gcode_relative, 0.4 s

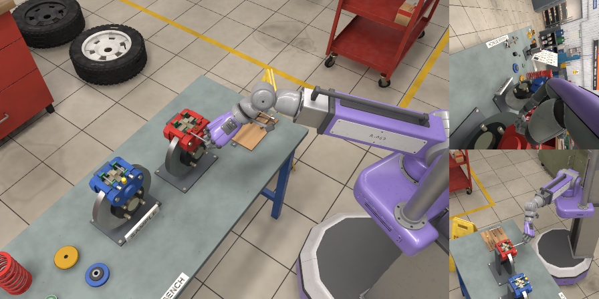R 431 546 267, 50 21 -84, -38 93 0, 0, tips 15 39 121, 16 60 122, 7 33 78, -8 28 69, -16 30 61. Base. Camera -232 889 1214, 52 -31 -79, -51 -86 0

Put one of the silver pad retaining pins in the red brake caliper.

G91 G1 X10.0 Y4.3 Z-0.1
